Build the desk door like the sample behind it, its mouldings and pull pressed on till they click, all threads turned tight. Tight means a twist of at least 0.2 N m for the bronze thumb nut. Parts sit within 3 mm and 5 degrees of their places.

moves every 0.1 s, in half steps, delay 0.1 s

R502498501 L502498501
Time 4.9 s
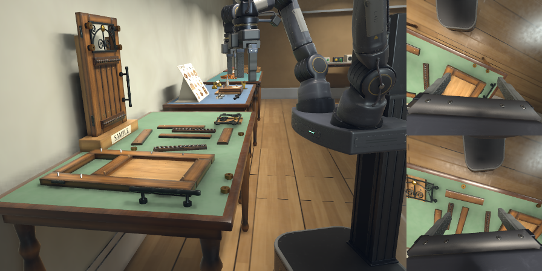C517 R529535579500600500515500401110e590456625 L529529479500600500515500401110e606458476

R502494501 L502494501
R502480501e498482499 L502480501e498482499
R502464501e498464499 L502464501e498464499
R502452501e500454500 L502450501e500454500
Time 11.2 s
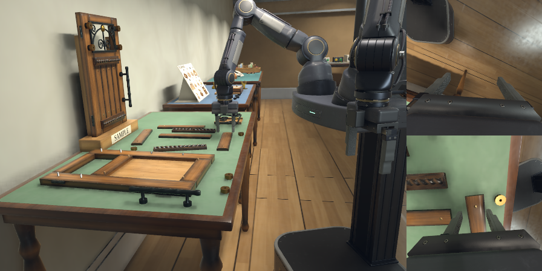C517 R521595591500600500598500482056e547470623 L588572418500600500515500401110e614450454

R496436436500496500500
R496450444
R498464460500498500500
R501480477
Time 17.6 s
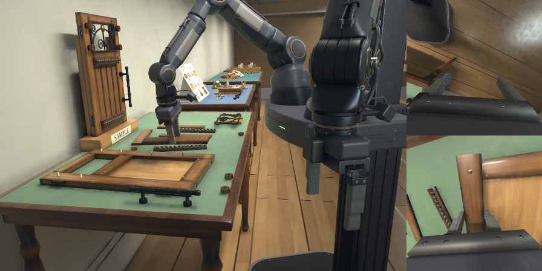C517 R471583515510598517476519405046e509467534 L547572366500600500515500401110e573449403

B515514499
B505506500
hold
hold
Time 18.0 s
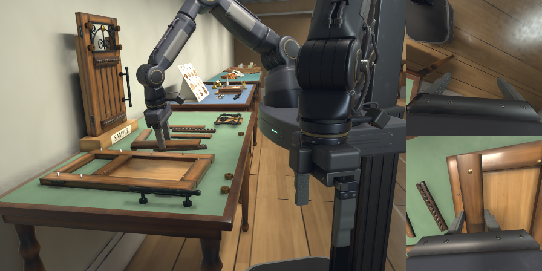C517 R465583507511598517476519405046e503466527 L541573358500600500515500401110e568449396

hold
hold
hold
hold
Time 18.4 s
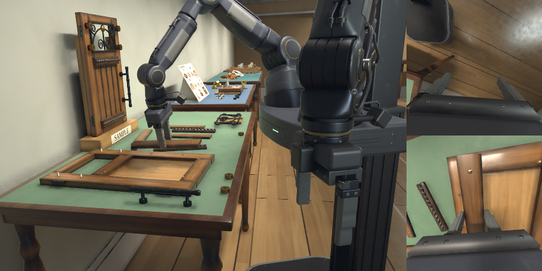C517 R465583507510598517476519405046e503467527 L541572358500600500515500401110e568449395

hold
R490522505
R481546509
R478554510
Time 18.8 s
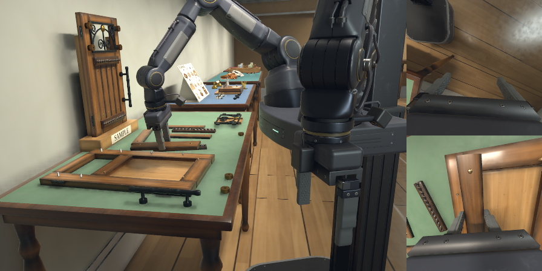C517 R464586508510598517476519405046e502468526 L542572358500600500515500401110e568449395

R481548509
R489534507
R496520505
R497508503
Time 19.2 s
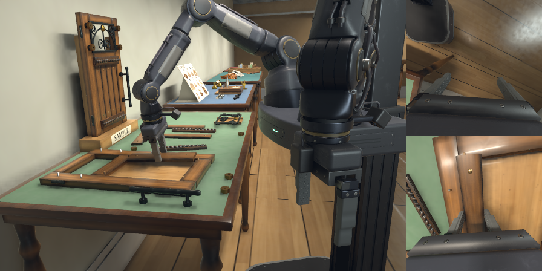C517 R460595509511598517476519405046e497477525 L541572358500600500515500401110e568449395

R495502503
R495502503501500504500
R498506501502500509500
R499506502503500509500
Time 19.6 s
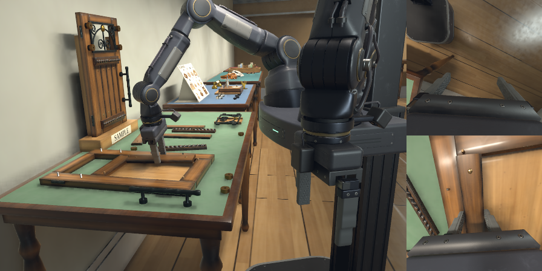C517 R460597509509598517476519405046e497478525 L542572358500600500515500401110e568449395

R499504502502500507500
hold
R501500502499500502500
hold
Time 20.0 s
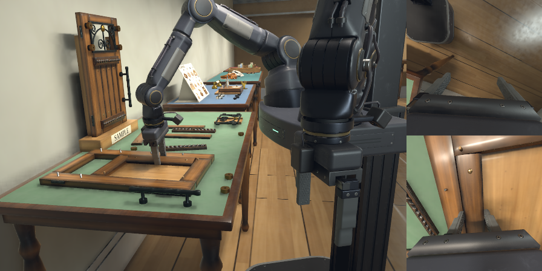C517 R460598509505598518475519405046e498478522 L542572358500600500515500401110e568449395

hold
R499498502500500500510
hold
hold
hold
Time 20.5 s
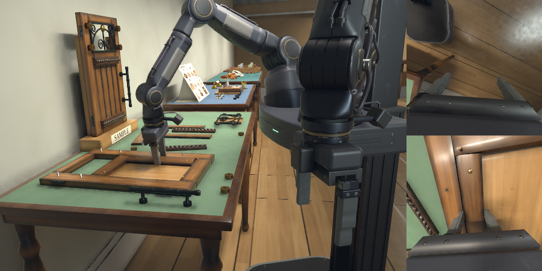C517 R459598509505598518475519405054e498478522 L542572359500600500515500401110e568449395

R503500503
R506500508
R505498512
R505498512
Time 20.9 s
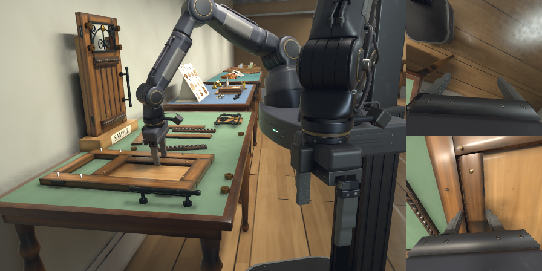C517 R460598510505598518475519405056e498477523 L542572358500600500515500401110e568449395

hold
R501498502
R501492498
R501478498
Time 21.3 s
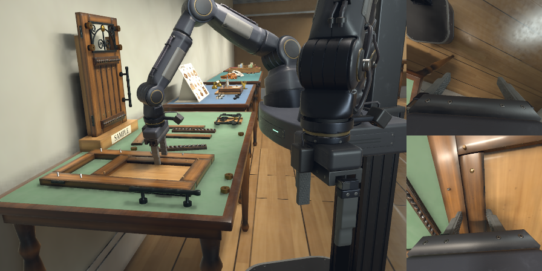C517 R460597511505598518475519405056e498477523 L542572359500600500515500401110e568449395

R503462505
R504446528
R506440556498500501500
R508452584496500501500
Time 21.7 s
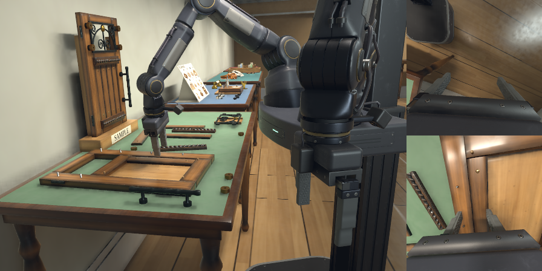C517 R460588514504598518475519405056e500471526 L542572358500600500515500401110e568449395

R511470602496500501500
R510484612496500501500
R513492610496498501500
R512496612496498501500
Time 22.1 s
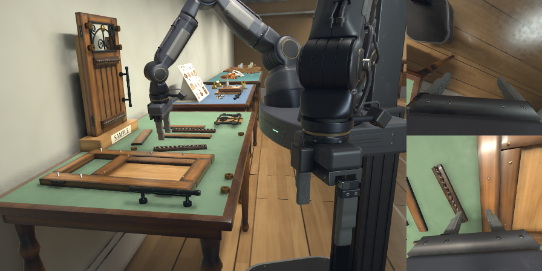C517 R462583536504599515475515404056e504462541 L542572359500600500515500401110e568449395

R511496608496498501500
R512496612496500501500
R513496610496500501500
R512496612496498501500
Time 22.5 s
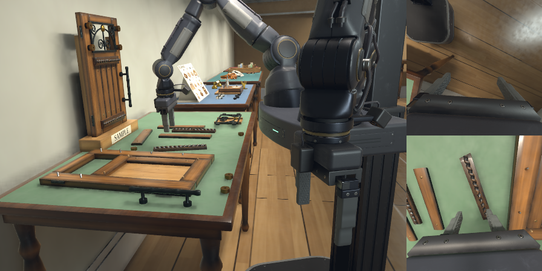C517 R464582559503599511476511404056e507460557 L542572359500600500515500401110e568450395

R512496612498498501500
R511496610497500503500
R513496610495500503500
R511496610496498501500
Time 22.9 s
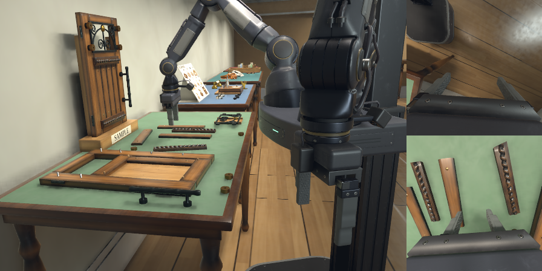C517 R466581583501600508477508403056e512460572 L542572359500600500515500401110e568450395

R512496612496498501500
R511496610
R511496608496500501500
R511496608496500501500
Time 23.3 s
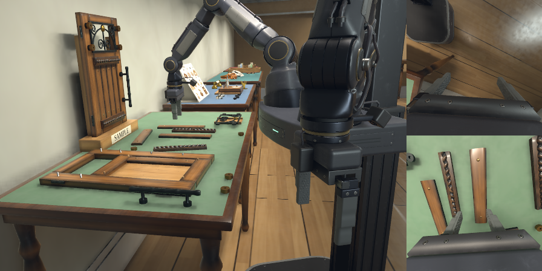C517 R468581607501600505478505403056e517463586 L542572359500600500515500401110e568450395

R513496608496498501500e523532557
R513496608496498501500
R512496606
R508498584497500503500
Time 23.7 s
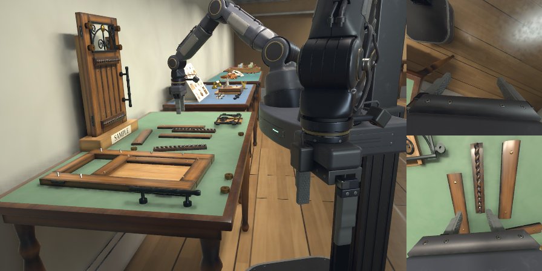C517 R470580631501600501479501402056e521470598 L542572359500600500515500401110e568450395

R506498562
R506498535
hold
hold
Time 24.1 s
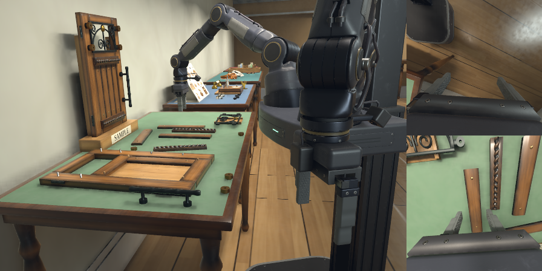C517 R471580642500600500479500402056e523476604 L542572359500600500515500401110e568450395

hold
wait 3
R501498498
hold
hold
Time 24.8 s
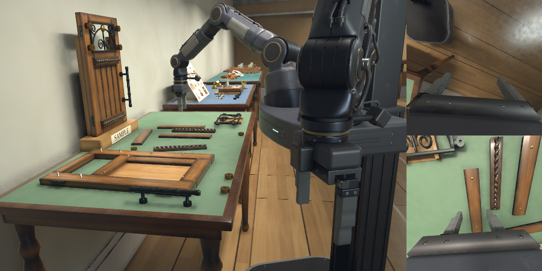C517 R471580642500600500479500402056e523476604 L541572359500600500515500401110e568450395

hold
R496528501
R489560503
R489580503
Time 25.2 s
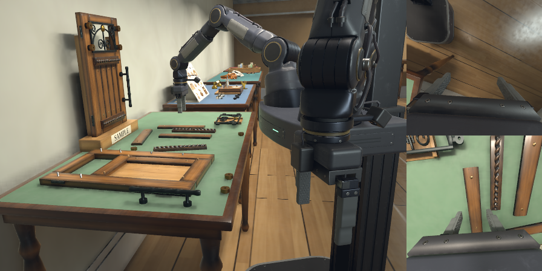C517 R470584642500600500479500402056e522478604 L542572359500600500515500401110e568449395

R493582504
R498566501
R502544501500498500500
R502518501
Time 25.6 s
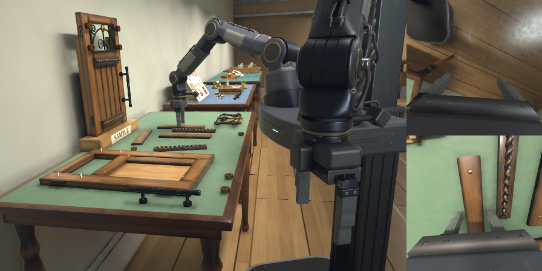C517 R468600643500600500479500402056e517490606 L541572359500600500515500401110e568450395

R502504499
hold
hold
R500498500500500500497
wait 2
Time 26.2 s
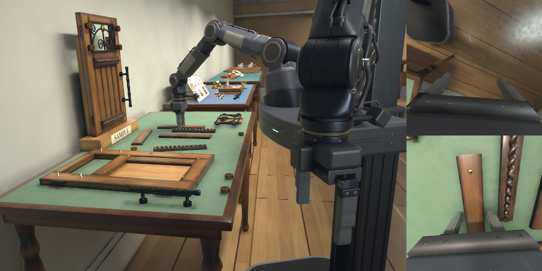C517 R469601643500600500480500402056e516492607 L542572359500600500515500401110e568450395

hold
R502498499500500500497
hold
R502498501500500500497
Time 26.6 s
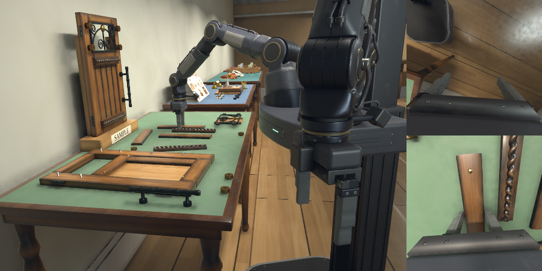C517 R469601643500600500480500402050e516492607 L542572359500600500515500401110e568450395

hold
R502498499500500500497
hold
R500496500500500500497
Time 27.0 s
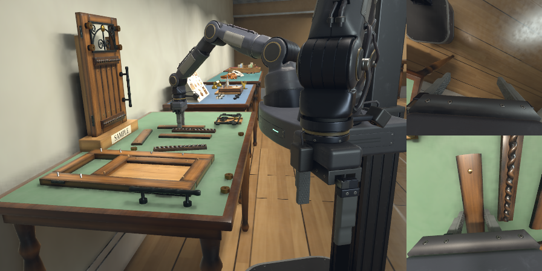C517 R469601643500600500480500402046e516492607 L541572359500600500515500401110e568450395

R500482500
R502464494
R499446468499502502500
R497442441
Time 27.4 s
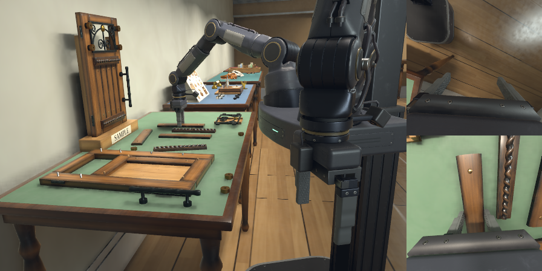C517 R468598642500600500480500402046e517489606 L541572359500600500515500401110e568450395

R496454415498500499500
R495472400496500499500
R492484389494502498500
R493492391
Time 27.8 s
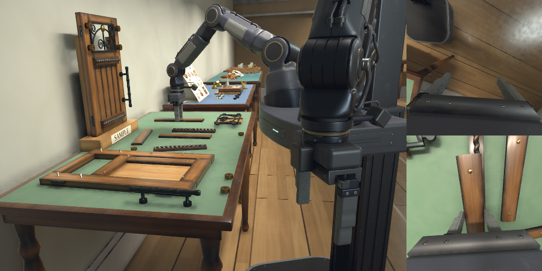C517 R467589626500600498479498402046e517476599 L542572359500600500515500401110e568449395

R494494389496500499500
R494494389496500501500
R493494391496502501500
R494494389496502501500
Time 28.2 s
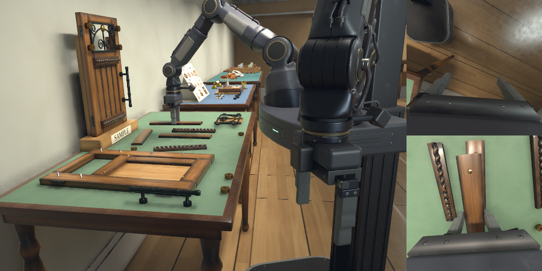C517 R466587602500600496478496403046e514469590 L541572359500600500515500401110e568449395

R493494391496500499500
R493494393496500499500
R493496391494502498500
R493494391
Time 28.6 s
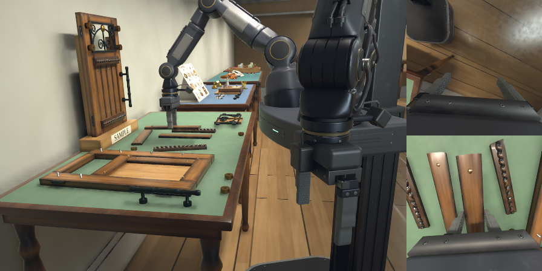C517 R464586578501600493477493403046e511465580 L542572359500600500515500401110e568449395

R493494391496500501500e484496457
R493494391496500501500
R493494391496500501500
R494494389494502500500
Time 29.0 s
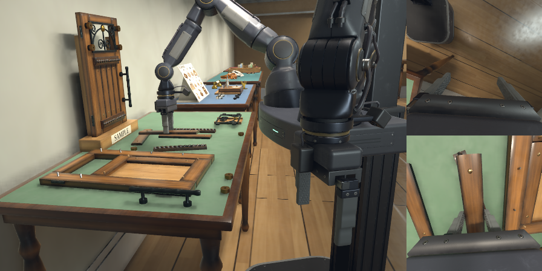C517 R462586554501599490476490403046e507464570 L542572359500600500515500401110e568450395

R493496391
R493494393496500499500
R493494391496500499500
R493494391496502501500
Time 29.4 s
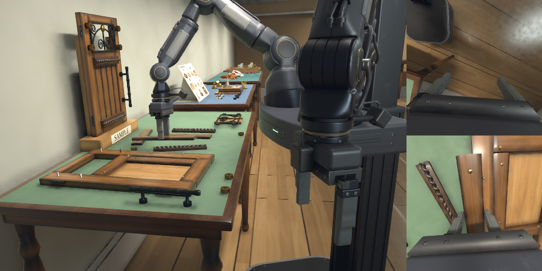C517 R460585530501599487476488404046e503464557 L542572359500600500515500401110e568450396

R493494391496502501500
R492494395496500501500
R493494391496500501500
R493494393496502501500
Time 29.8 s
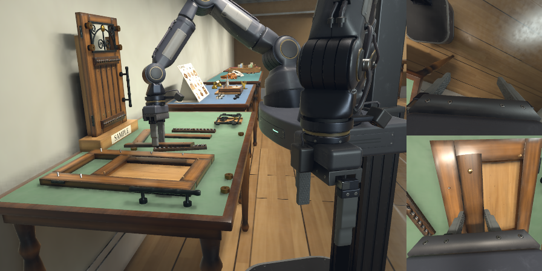C517 R459584506501599484475485404046e501466543 L542572359500600500515500401110e568450396

R493494391494502500500
R493494400
R496496417
R498496439498500501500
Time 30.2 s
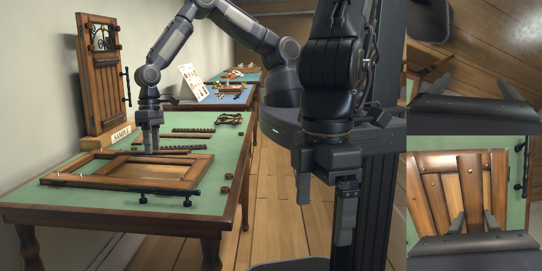C517 R457583483501598481474482405046e500470529 L542572358500600500515500401110e568450396

R499496470
R500496494498500499500
R501498502
hold
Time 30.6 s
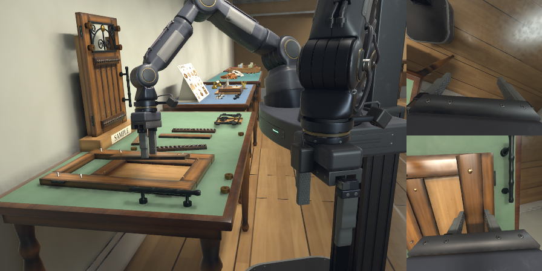C517 R456583474501598480474481405046e500472524 L542572359500600500515500401110e568449396

hold
hold
R501498504
hold
R501498504
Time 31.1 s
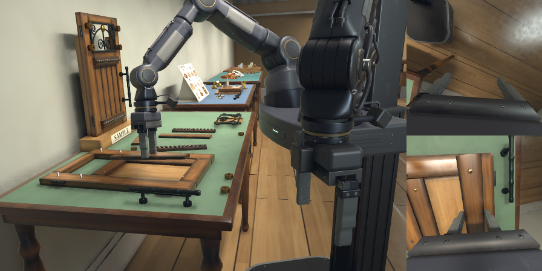C517 R456583475501598480474481405046e500473524 L542572358500600500515500401110e568449396

hold
hold
hold
R492524506
R481546507
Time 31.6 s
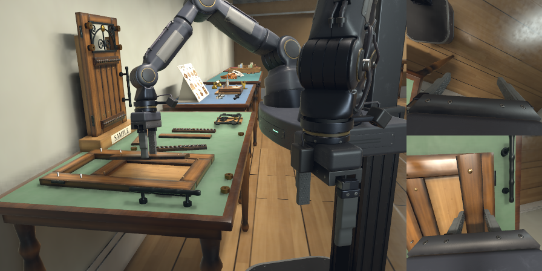C517 R456583475501598480474481405046e500472525 L542572358500600500515500401110e568449396

R479552508
R481544507
R490532505
R497520503
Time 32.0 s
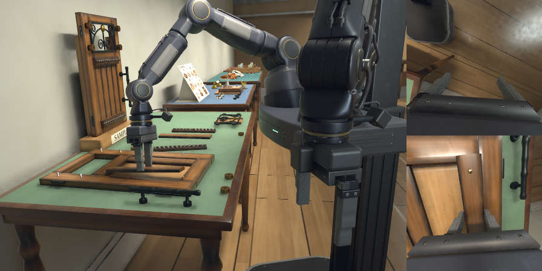C517 R452594476502598480473481405046e495481524 L541572358500600500515500401110e568449396

R497508503
R494502505
R495502503501500504500
R499506504502500509500
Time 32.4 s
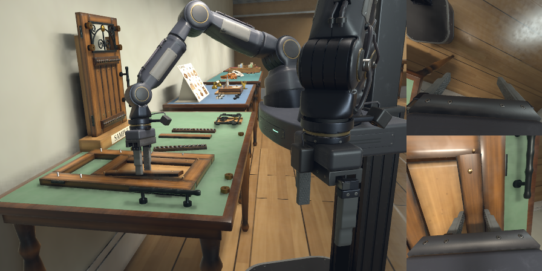C517 R451596476501598480474481405046e494484523 L542572358500600500515500401110e568449396

R499506502502500509500
R499504502502500507500
hold
hold
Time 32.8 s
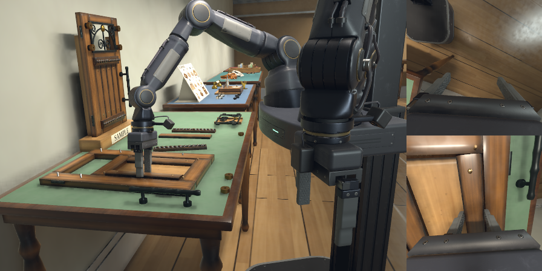C517 R451598476496598482475481405046e495483521 L542572358500600500515500401110e568450396

R499498502499500502500
hold
hold
R499498502500500500510
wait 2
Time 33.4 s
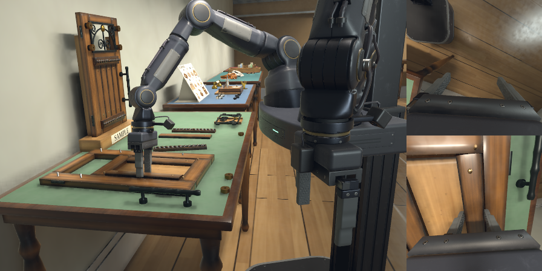C517 R451598476496598482475481405046e495483521 L542572359500600500515500401110e568450396

hold
hold
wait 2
R501500496
R499500489
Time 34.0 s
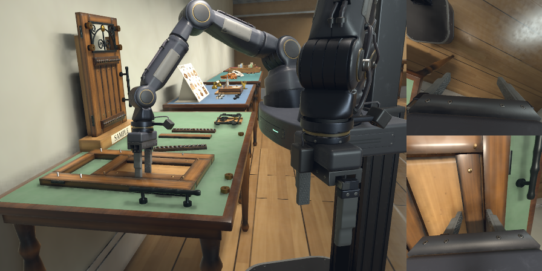C517 R450598476496598482475481405056e495483521 L542572358500600500515500401110e568449396

R498498491
R501498496
R501496502
R503492505
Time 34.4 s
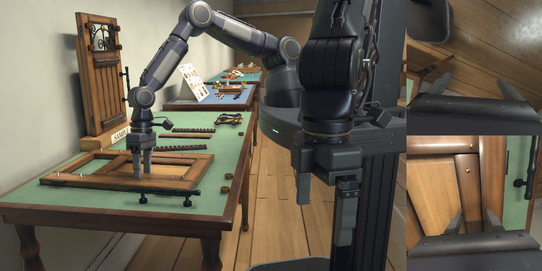C517 R450598475496598482475481405056e495484520 L542572358500600500515500401110e568449396

R502480507
R502464509500502500500
R498446527500508500500
R493440550502516501500
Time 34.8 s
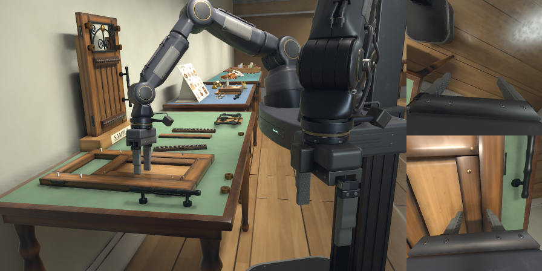C517 R450594476496598482474481405056e496481521 L542572358500600500515500401110e568449396

R487452578504526499500
R484468595505530497500
R481484603503532497500e501480551
R480492607502532499500e500486550
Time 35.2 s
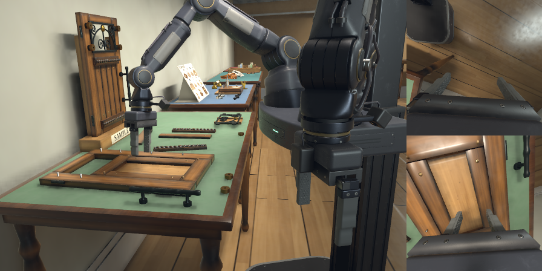C517 R447584490493599485459484410056e500471528 L542572359500600500515500401110e568449396

R482494607504532499500e499490544
R482496607505532497500
R483496606503532497500
R481496605503532497500
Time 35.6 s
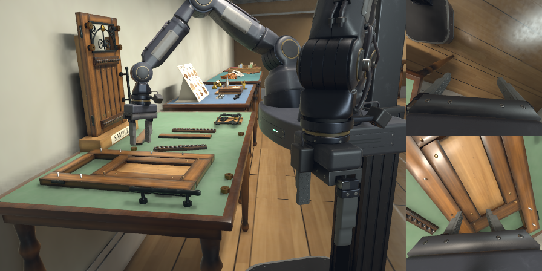C517 R443582513492599490438487423056e499469539 L542572359500600500515500401110e568449395

R483496606503532497500
R483496606503532497500
R483494606503532497500
R482494609503534497500
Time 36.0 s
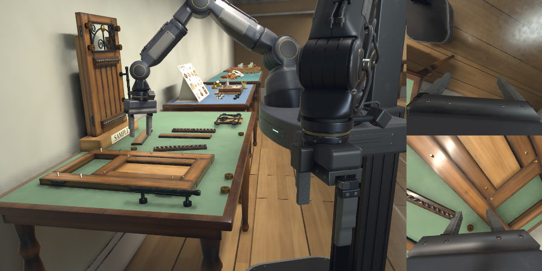C517 R439582536492599494421490440056e499469548 L542572359500600500515500401110e568450395

R483496606503532497500
R483498606503532497500
R483498606501532496500
R483496606501532496500
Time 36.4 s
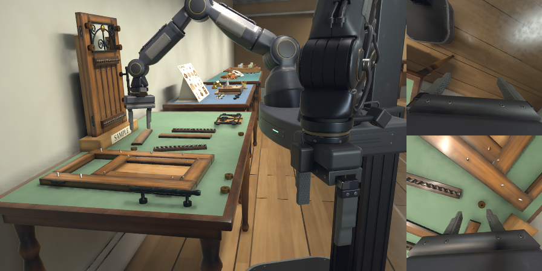C517 R434581559494600497408493461056e498472556 L542572359500600500515500401110e568449395

R484494608502534494500
R483496604502532494500
R483496604501532496500
R485496600501530496500
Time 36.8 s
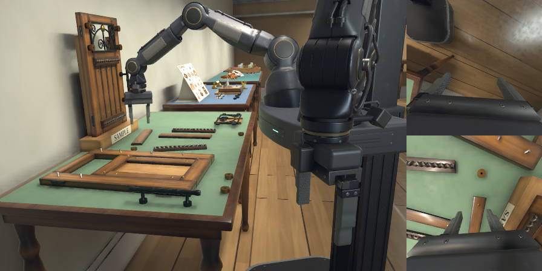C517 R430580581498600499401498484056e495480564 L542572359500600500515500401110e568449395

R488496582501526498500
R492498560501518498500
R497498530500510500500
hold
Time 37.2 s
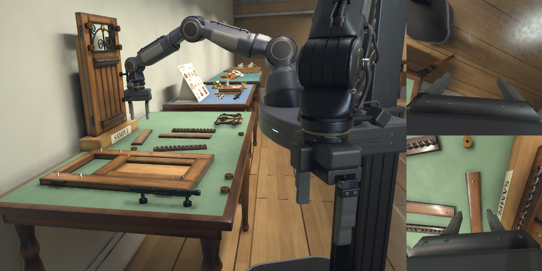C517 R427580599500600500400500503056e493490572 L541572359500600500515500401110e568449395

hold
hold
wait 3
R501498498
hold
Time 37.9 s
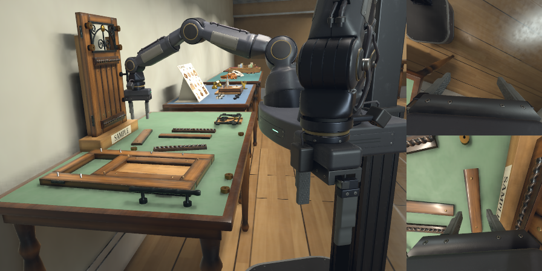C517 R427580600500600500400500505056e493490572 L542572359500600500515500401110e568449395

hold
hold
R503528509
R504560516
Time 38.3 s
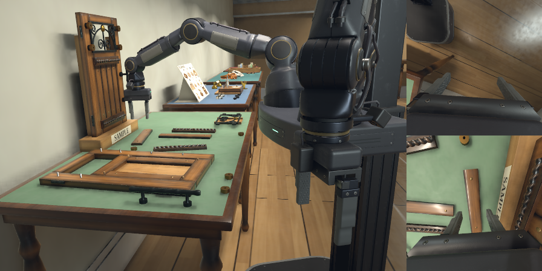C517 R427580600500600500400500505056e493490572 L542572359500600500515500401110e568449395

R504582516
R503582509500498500500
R503566505
R501544502
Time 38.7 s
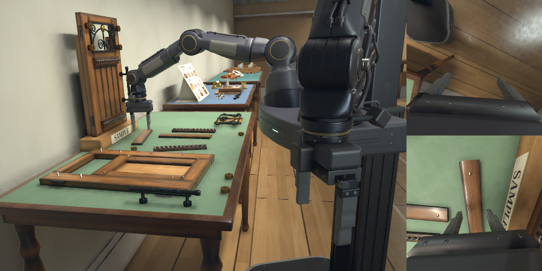C517 R427595603500600500400500504056e491502574 L541572359500600500515500401110e568449395

R502520501
hold
hold
hold
